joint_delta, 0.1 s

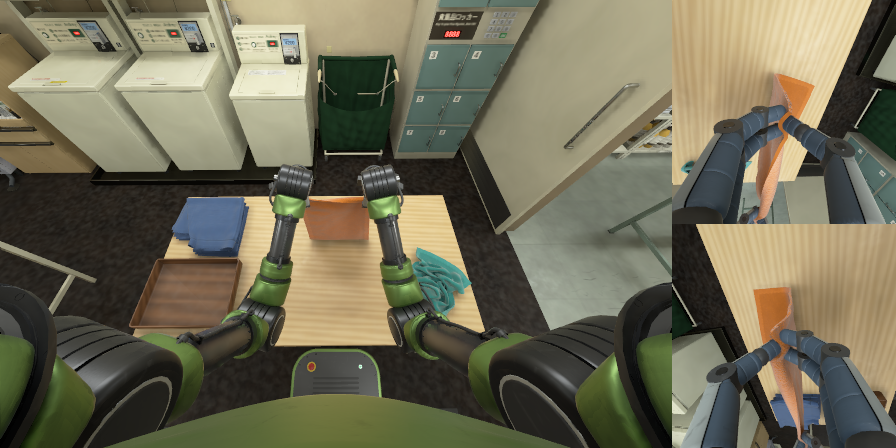R joints -16 14 114 -16 -81 -162, 610 -108 1147, 17 0 -99, -98 10 -17, 0, tips 0 -11 144, 12 4 146, -12 5 147. L joints -17 15 113 -18 -81 -159, 614 107 1148, 17 0 -98, 97 14 17, 0, tips 0 6 144, 12 -6 146, -12 -7 146. Torso joints 788. Base. Head 0 57. Camera 125 0 1781, 53 0 -85, 0 -100 0

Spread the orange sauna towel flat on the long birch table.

R493460513498509512500t500520490i500484492m500483491 L493460514498508512501t500481489i500515493m500516493 B500500500
